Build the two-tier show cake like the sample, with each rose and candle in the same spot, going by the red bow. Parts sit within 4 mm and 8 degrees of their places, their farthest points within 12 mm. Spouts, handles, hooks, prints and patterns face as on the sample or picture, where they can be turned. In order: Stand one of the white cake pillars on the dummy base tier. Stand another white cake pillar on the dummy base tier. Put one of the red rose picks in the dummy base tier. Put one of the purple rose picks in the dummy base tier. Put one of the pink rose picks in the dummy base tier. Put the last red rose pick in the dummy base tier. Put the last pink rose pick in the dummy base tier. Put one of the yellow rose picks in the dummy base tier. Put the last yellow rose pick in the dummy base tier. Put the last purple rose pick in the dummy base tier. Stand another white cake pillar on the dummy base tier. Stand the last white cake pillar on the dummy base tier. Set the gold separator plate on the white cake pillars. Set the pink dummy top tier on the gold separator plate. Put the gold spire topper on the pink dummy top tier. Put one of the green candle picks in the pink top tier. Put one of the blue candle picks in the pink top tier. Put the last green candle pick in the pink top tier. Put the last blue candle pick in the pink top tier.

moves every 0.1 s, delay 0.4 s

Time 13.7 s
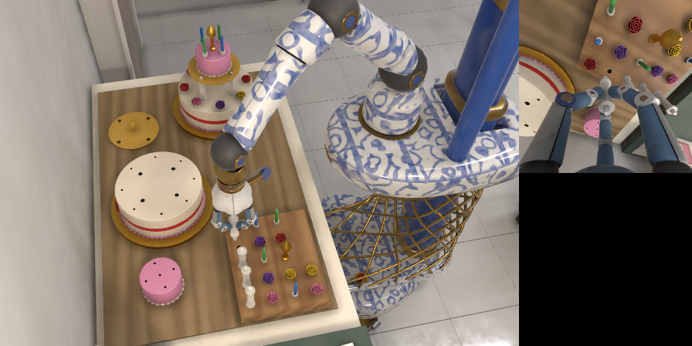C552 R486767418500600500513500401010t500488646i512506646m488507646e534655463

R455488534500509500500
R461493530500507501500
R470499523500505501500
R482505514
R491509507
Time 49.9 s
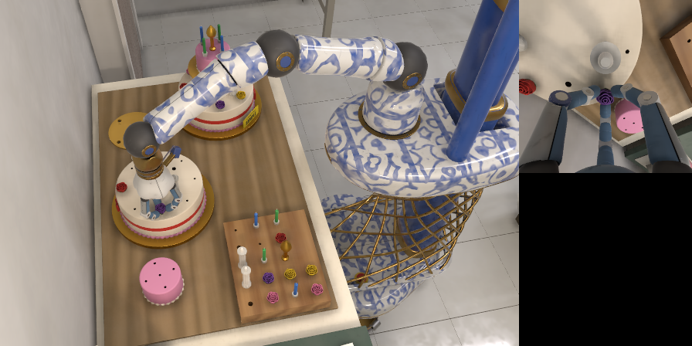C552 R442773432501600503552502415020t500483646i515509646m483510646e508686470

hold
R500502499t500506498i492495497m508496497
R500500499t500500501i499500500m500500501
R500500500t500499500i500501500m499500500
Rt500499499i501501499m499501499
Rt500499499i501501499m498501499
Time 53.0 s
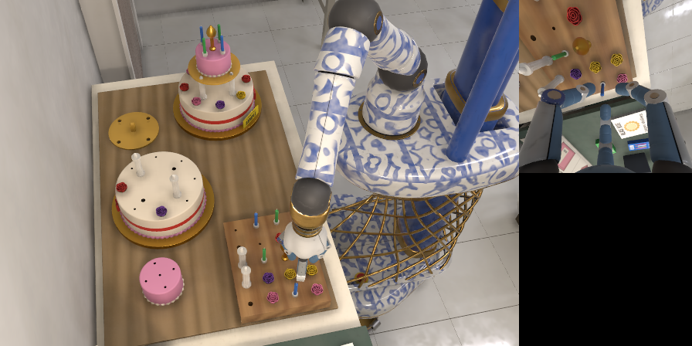C552 R527767392500600501580501440035t500474646i522513646m478513646e543653455

R501505500
hold
R499500500
hold
hold
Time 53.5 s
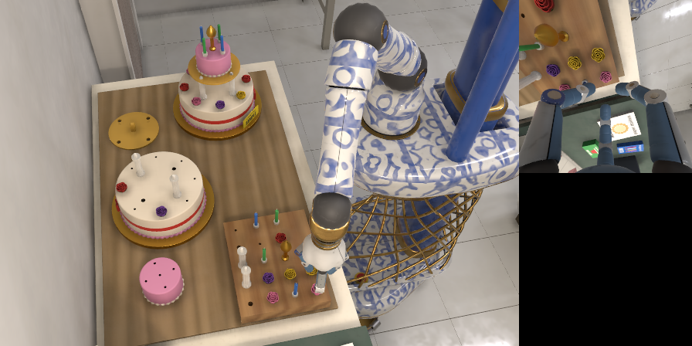C552 R534771388500600500581500441035t500474646i522513646m478513646e545655450

hold
R501509501
R501520501
R500530500500499501500
R500535500
R500530500
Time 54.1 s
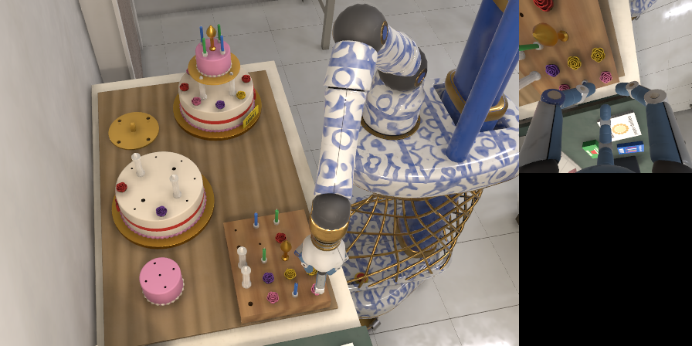C552 R534772388500600500581500441035t500474646i522513646m478513646e545656450

R500520500
R500510501
hold
R500499500
hold
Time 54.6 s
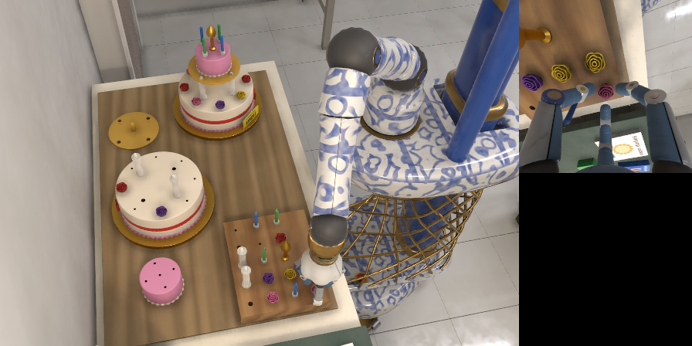C552 R534788389500600501581501442035t500474646i522513646m478513646e542663443

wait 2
Rt500504500i497498500m504498500
hold
Rt500504500m504498500
Rt500504500i497498500m504498500
Rt500504500i497498500m504498500
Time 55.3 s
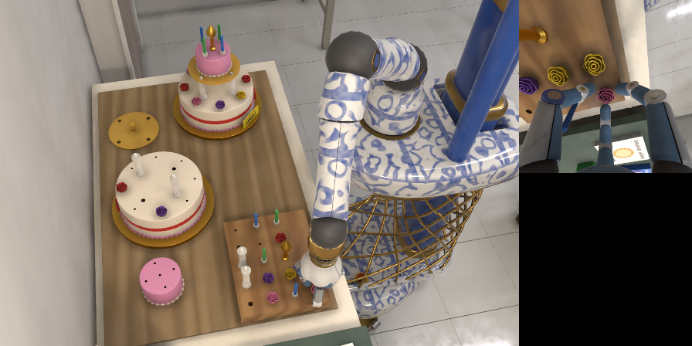C552 R534789389499600500581501442035t500474646i522513646m478513646e542664442

Rt500504500i497498500m504498500
Rt500501499i498499499m502498499
Rt500506497i492496496m508495495
Rt500511495i486492493m514492492
Rt500513494i485491492m515491491
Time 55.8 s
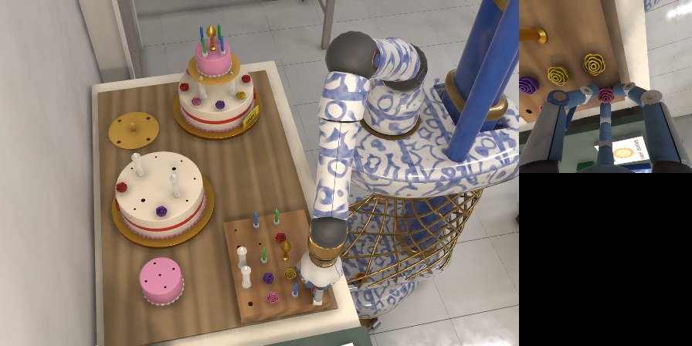C552 R534789389499600500581501442024t500481647i518510646m483510647e542664442

Rm515492492
hold
Rt500511495
hold
hold
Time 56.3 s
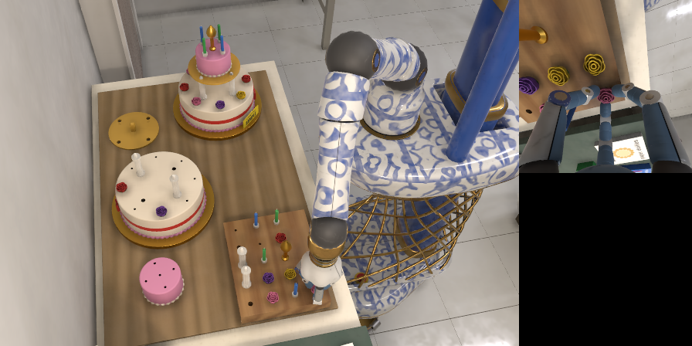C552 R534789389499600500581501442021t500482646i517509646m485509646e542664442

R500490500
R500478501500501500500
R498467503500509500500
R493460505500518500500
R485463510500525500500
R479471515501529499500
R475480518501531499500
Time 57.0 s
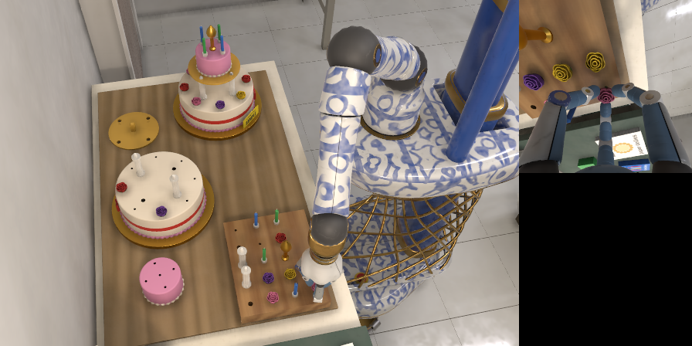C552 R534785389499600500581501441021t500482646i517509646m485509646e543662444

R473486519500531500500
R472491519500531500500
R472494519500532500500
R474497518500531500500
R474498518500531500500
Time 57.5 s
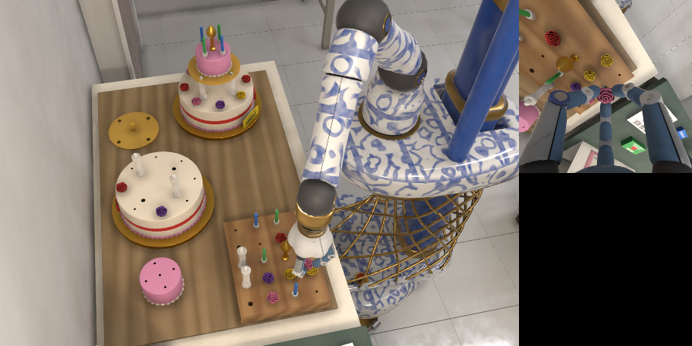C552 R526768395500600501546501411021t500482646i517509646m485509646e546652454

R474498518500531500500
R475498518500531500500
R476498517500531500500
R476498517500531500500
R475498517500531500500
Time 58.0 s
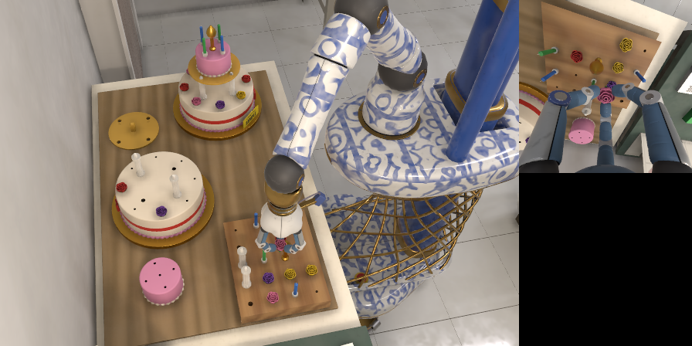C552 R512765403500600500495500400021t500482646i517509646m485509646e545650458

R475498517500531500500
R475499518500531500500
R475498518500531500500
R475498518501530501500
R475498517500530501500
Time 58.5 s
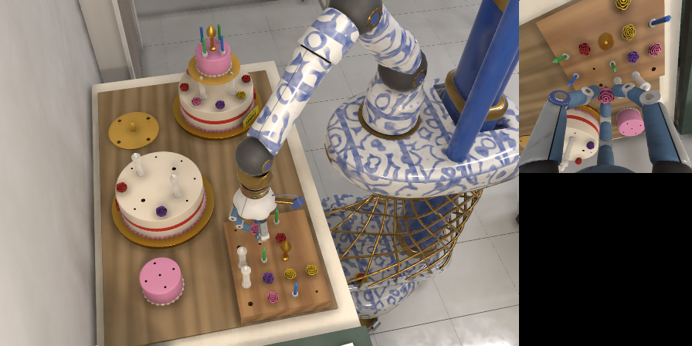C552 R497763413500600500436500423021t500482646i517509646m485509646e543651460

R474498518500531500500
R473498519500531500500m514491493
R472498519500531500500
R472499520500531500500
R469500522500531501500e488512497
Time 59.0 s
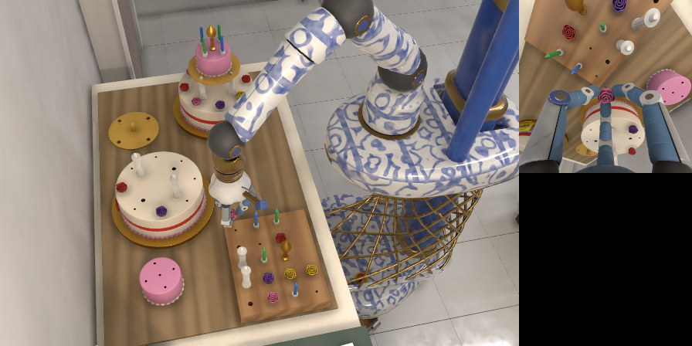C552 R483762423500600500404500472021t500482646i517509646m485509646e539653460

R468501523500530501500e486514497
R470503521500527500500
R473506518500522501500
R482510512500513501500
R491511507500505501500
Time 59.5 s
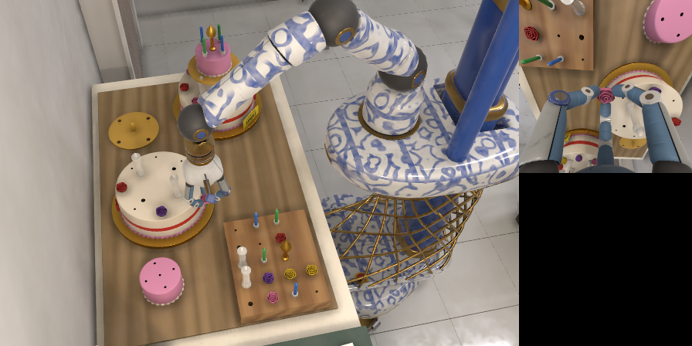C552 R467762433500600500405500530020t500482646i517509646m485509646e533658460

R497509503
R500506500500500500500
hold
R500501500
hold
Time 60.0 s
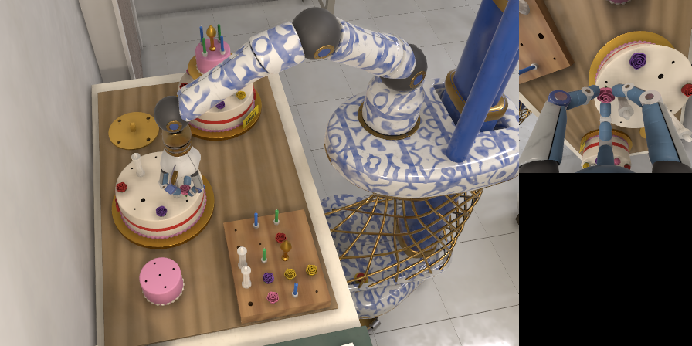C552 R456766441500600500420500560020t500482646i517509646m485509646e526665460

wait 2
R501503501500498500500
R501507501500497500500
R501508501
R500508500
R500509500
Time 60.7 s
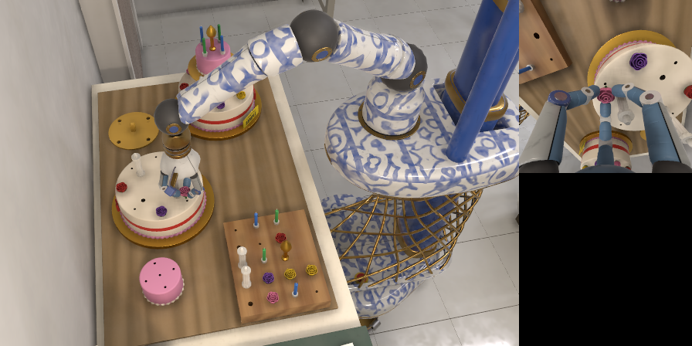C552 R455767441500600500420500560020t500482646i517509646m485509646e525666460

R500511500
R500513500
R500513500
R500509500
hold
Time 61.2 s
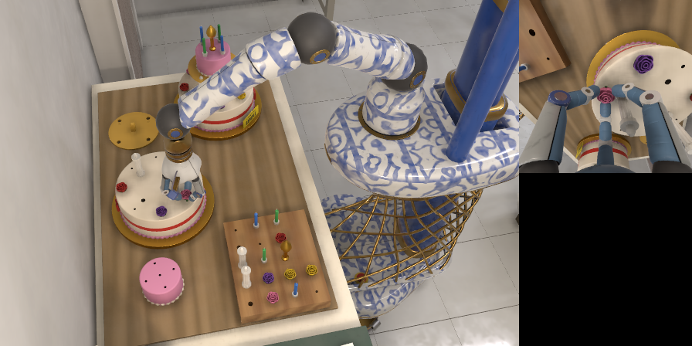C552 R456772441500600500418500558020t500482646i517509645m485509646e524667459

hold
R500501500t500506498i493496497m507496497
R500499500t500500501i499500500m501500500
Rt500499500i501500500m499500500
Rt500499500i501501500m499501500
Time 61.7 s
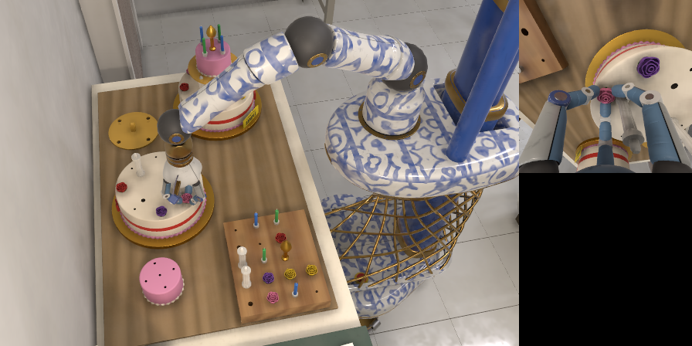C552 R456775442499600500418500558020t500482646i517509645m485509646e523669459

Rt500498499i501501500m498501500
Rt500498499i502501499
Rt500496500i503502500m497502500
R500499500m496502500
R500495500t500497500
R501486500t500498500i501501501
R509478497m499501500
R526475491500501500500
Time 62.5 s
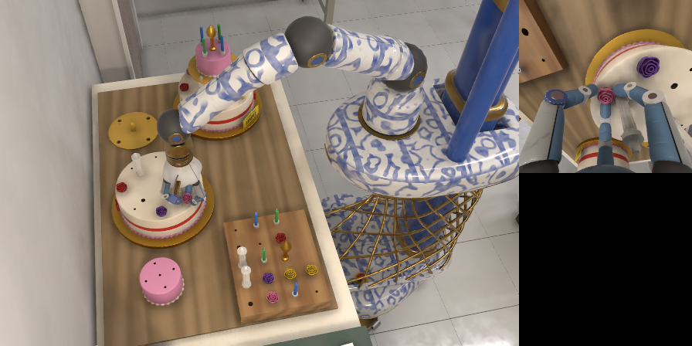C552 R456775442500600500418500558028t500478646i520511645m481511646e523669459

R542478485500502500500i501500500
R553485481500503499500
R557492480501503499500
R559496479501503499500
R560498479500503499500
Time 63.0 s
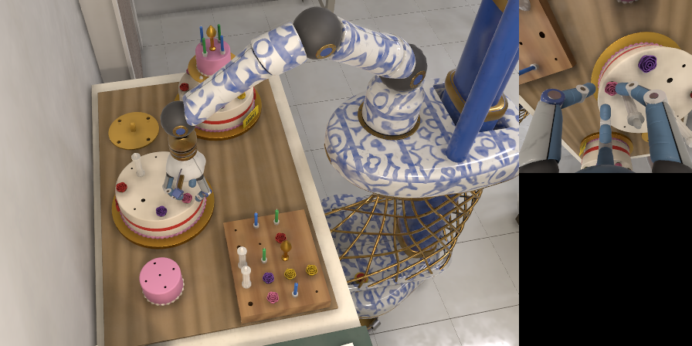C552 R461767440499600500419500558035t500475646i522513647m478513646e528662459

R559499480500503499500
R554501482
R545504484500502499500
R533507488
R520508493
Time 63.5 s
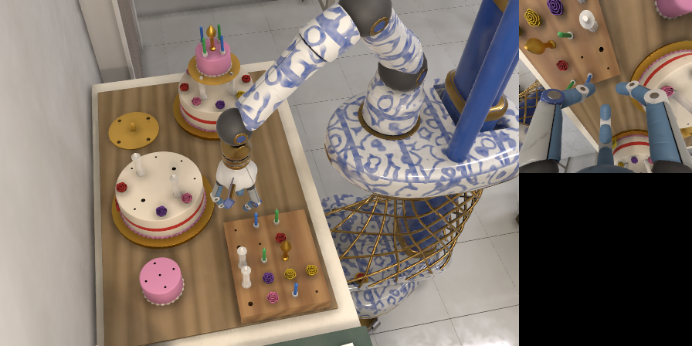C552 R488762431499600500422499562035t500475646i523513646m478513646e548648458

R511509497
R504508498
R501505499
hold
hold
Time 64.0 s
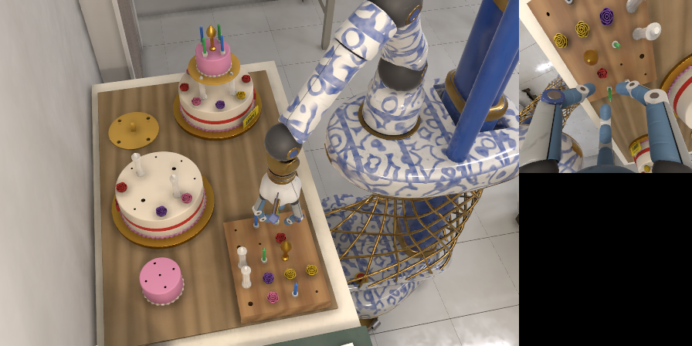C552 R512765423499600500424500565035t500475646i523513646m478513646e559644457

hold
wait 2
R500507501
R500516501
R499526501
R499533500
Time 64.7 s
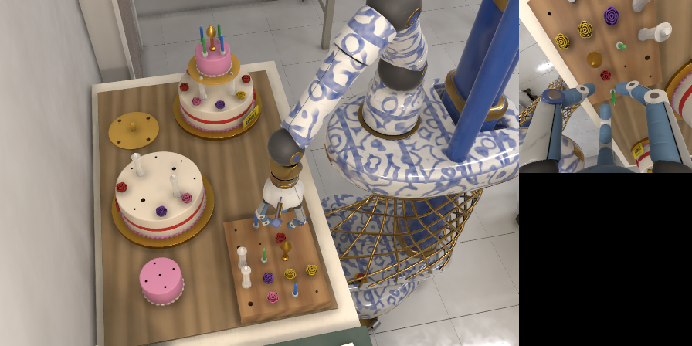C552 R514767422500600500424500565035t500475646i523513646m478513646e559645456

R500535500
R500531500
R500523500
R500515500500501500500
hold
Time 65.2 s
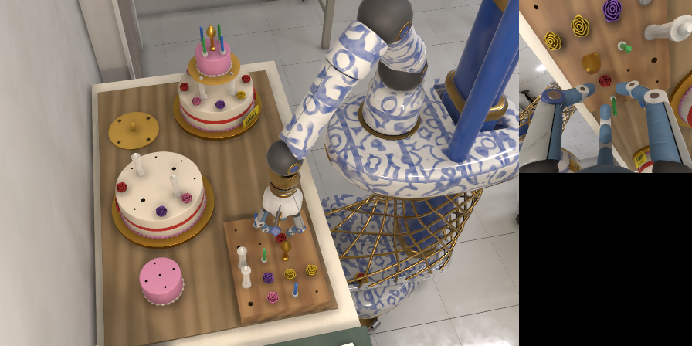C552 R513778422500600500424500565035t500475646i523513646m478513646e554650451

R500502501
hold
hold
Rt500502500i498499500m502499500
Rt500504500i496498500m504498500
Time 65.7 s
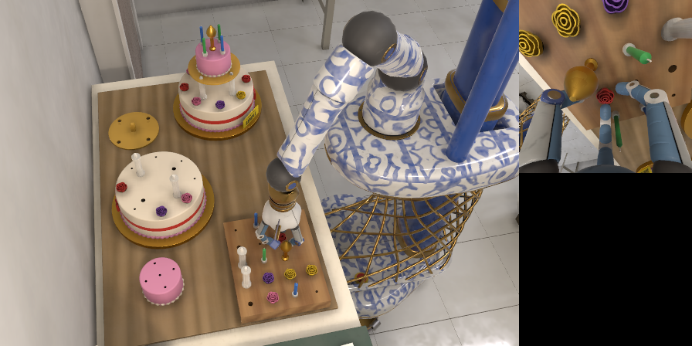C552 R513789422500600501424500565035t500475646i523513646m478513646e549656446

Rm504498500
Rt500504500i496498500m504498500
Rt500504500i496498500m504497500
Rt500504500i496498500m504497500
Rt500499500i496498500m500499500
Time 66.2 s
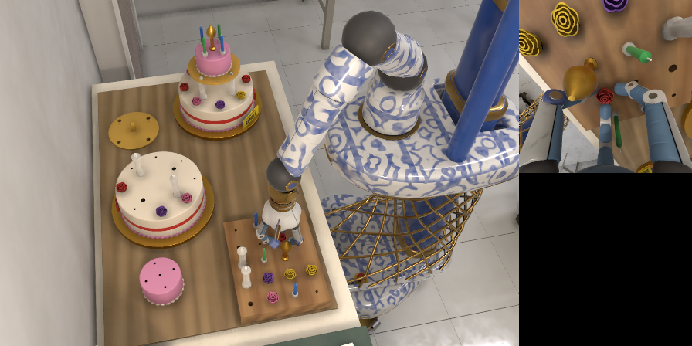C552 R513789423500600500424500565032t500477646i521512646m480512646e548656446

Rt500504498i495497497m506497497
Rt500509496i489494494m512493494
Ri490494494m512494494
hold
hold
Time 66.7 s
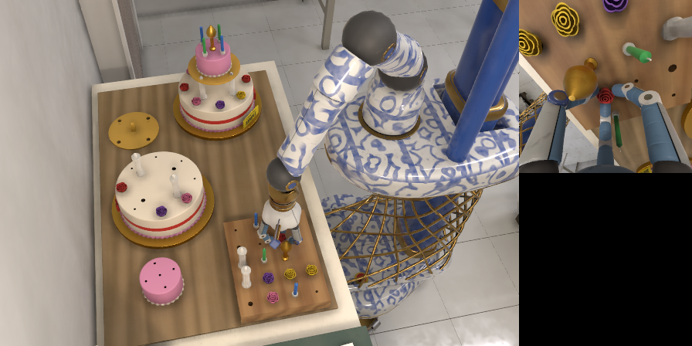C552 R513789423500600500424500565024t500480647i517510647m483510647e548656446

R500490500
R500479500500498500500
R500469501500492501500
R497464502500485501500
R494466505500477500500t500509496i490494495m512494494
R490471507501472500500t500510496i488493494m513493493
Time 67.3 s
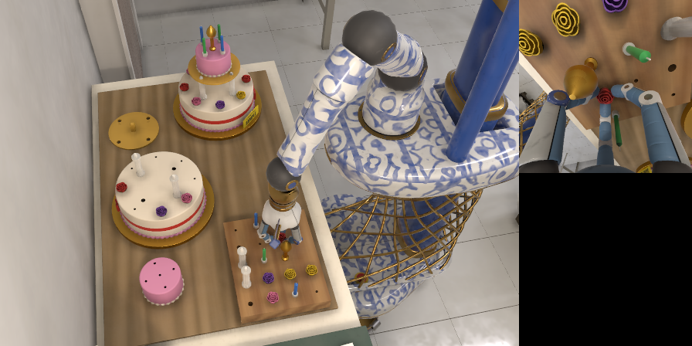C552 R513788423500600500424500565021t500481646i516509646m484509646e549656447

R486476509501470500500t500512495i487492493m515492492
R484481510500469500500i486491492m516491491
R483486512500469499500
R482489513500469500500
R482492513500469500500
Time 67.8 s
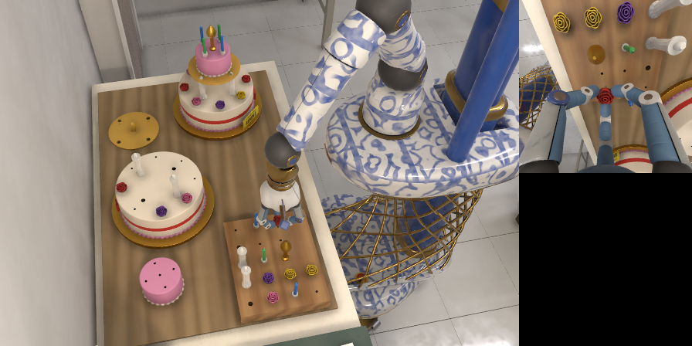C552 R511771424499600500407499538021t500481646i516509646m484509646e554646457

R482494513500469500500
R481496512500470500500
R481497512500470500500
R482498512500469500500
R482499512500469500500
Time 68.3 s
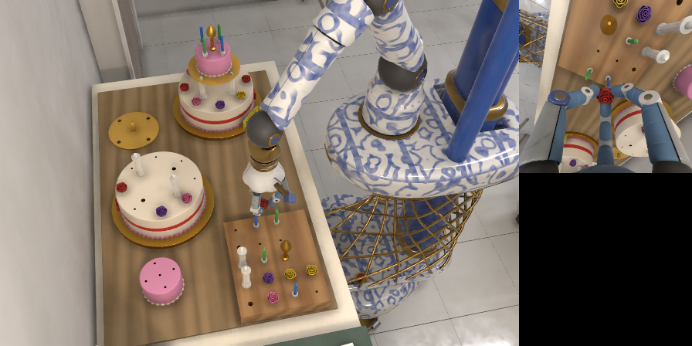C552 R502763431500600500402500480020t500482646i516509646m484509646e550644466

R482499512500469501500
R482499513500469501500
R482499513500469500500
R482500513501469500500
R481499512500469501500
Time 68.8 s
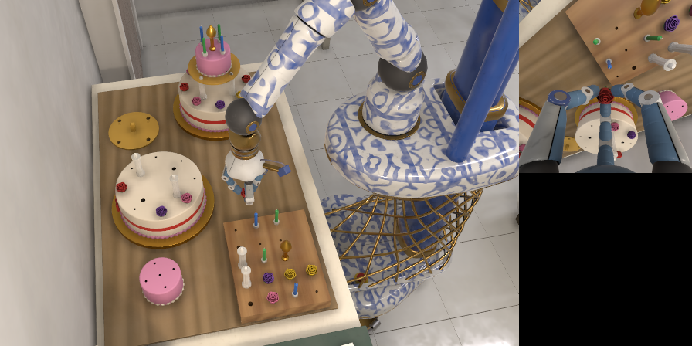C552 R491762437500600499429500430020t500482646i516509646m484509646e543645471

R482499512500470500500
R481499513500469500500
R480500513500469501500
R480500514500469501500
R479500515500469500500
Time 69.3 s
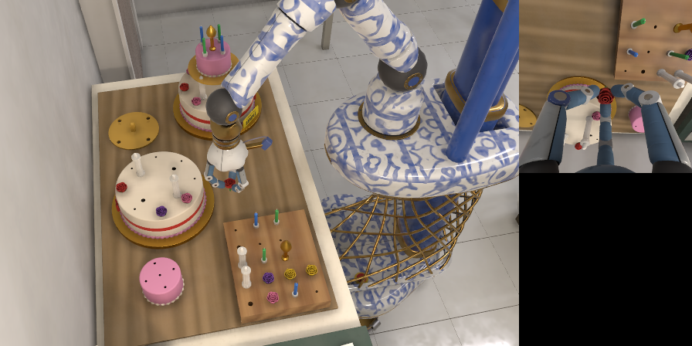C552 R481761444500600500479500402020t500482646i516509646m484509646e536648477

R477501516500469500500
R476503515500470501500e486511509
R478505515500472501500
R480507514501476501500
R485509511501485500500
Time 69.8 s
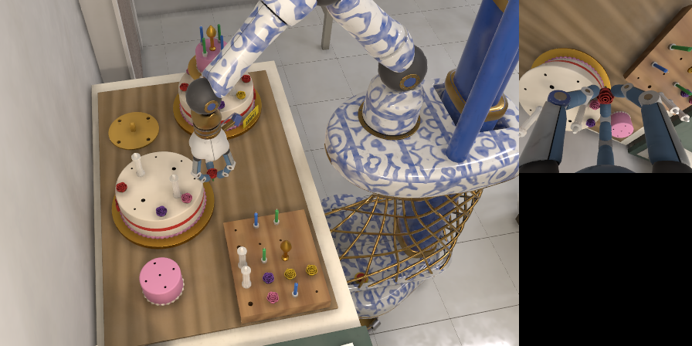C552 R471761451501600500536499407020t500482646i516509646m484509646e529652484

R492511505500494500500
R497509502t500510495i489493494m512492493
R500506501t500508496i491494496m510493495
R501503500
R500501499m510494495
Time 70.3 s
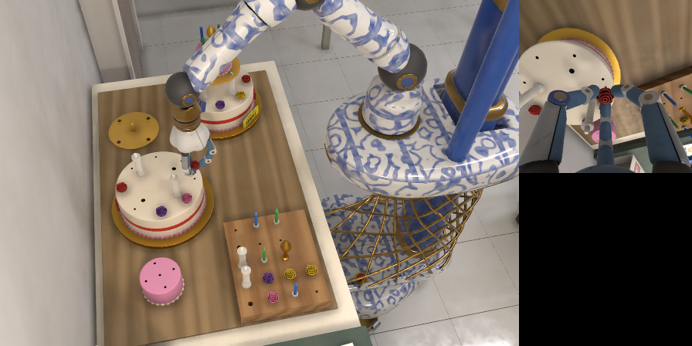C552 R460764458500600500573500431020t500482646i516509646m484509646e521658489

hold
hold
hold
R500503500500497500500
R500506500500495500500
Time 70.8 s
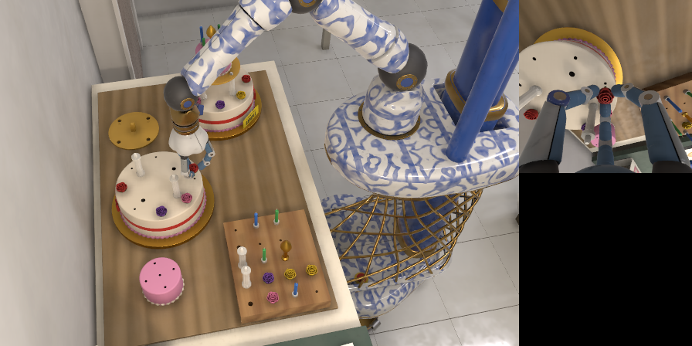C552 R459768459501600500575500433021t500481646i516509646m484509646e520660489

R500507500500496500500
R500506500500498500500
R500507500
R500508500
R500509500
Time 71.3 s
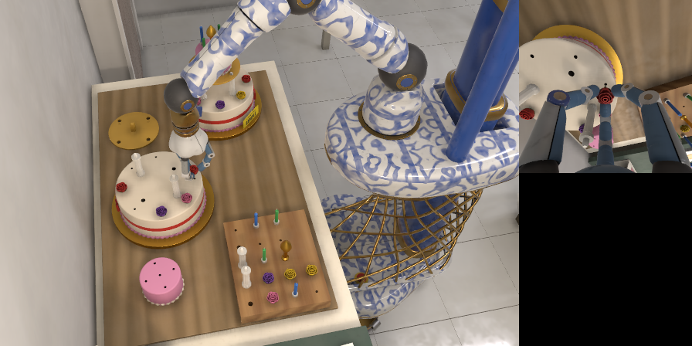C552 R459769458501600500577500437021t500481646i516509646m484509646e519661489

R500511500i490493495m511493495
R500512500t500510496i488492494m512492494
R500511500t500512495i487492493m514491492
R500507500i486491493
hold
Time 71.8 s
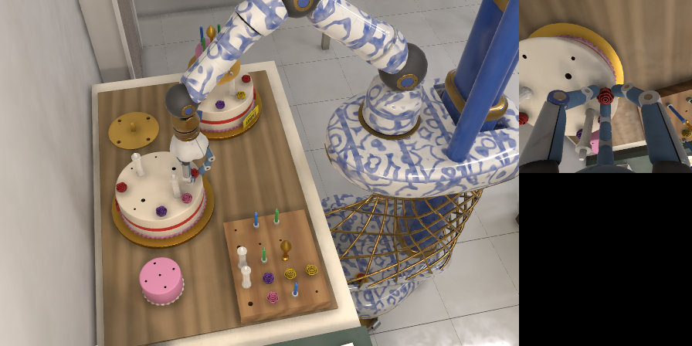C552 R459773458501600500578500438021t500481646i516509646m484509646e518663489

hold
R500501500t500506498i493496497m507495497
R500499500t500499500i499500500m501500500
Ri501500500m499500500
Rt500499500i501501500m499501500
Rt500498500i501501500m499501500
Rt500498500i502501500m498501500
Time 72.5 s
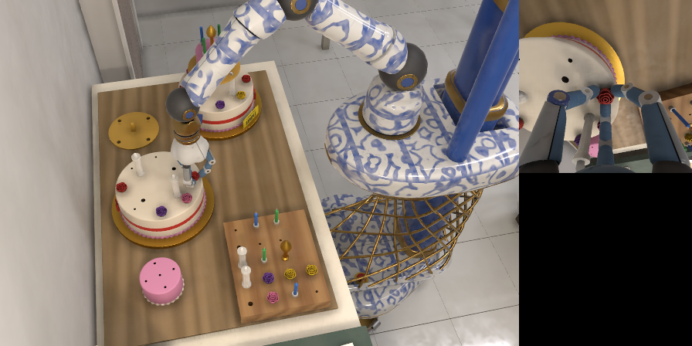C552 R459776459501600501578500438021t500481646i516509646m484509646e517664489

Rt500497499i503502499m497502499
Rt500498500i503502500m497502500
R500494500t500498500i503502500m497502500
R500484499500499500500t500498501
R507477490500497500500m498501501
R517475474500495500500
R526479460500492500500t500499500
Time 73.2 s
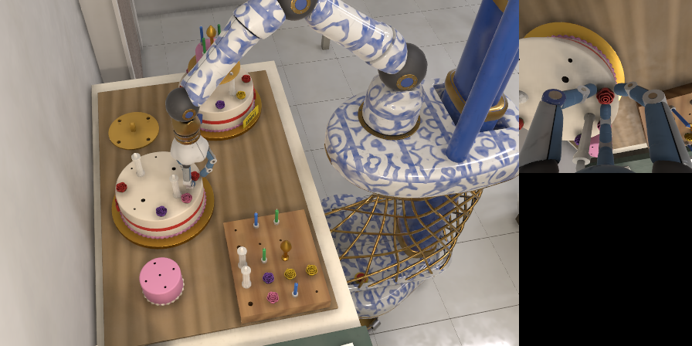C552 R459776459501600500578500438031t500476646i521512646m480512646e517664489

R532487451500490500500
R534493448500488500500
R534496447500487500500
R534498447500487499500
R534498447500487499500
